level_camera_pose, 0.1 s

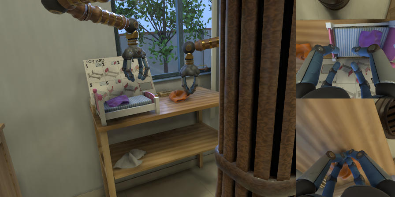R 254 325 1305, 0 100 0, -84 0 -53, 0, tips 0 -6 176, 12 -1 180, -1 12 178, -12 1 178. L -83 178 1146, -1 100 0, -42 0 -91, 61, tips 0 40 179, 40 0 179, 0 -40 179, -40 0 179. Base. Camera 1144, -2 26 97, 100 8 0
R564581576500600500416500447000t500500500i500500500m500500500r500500500 L479544536499600500458500409061t500500500i500500500m500500500r500500500 B500500500

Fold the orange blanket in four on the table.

Rt500515490i469501478m501473482r527500481 L479545536r499500501
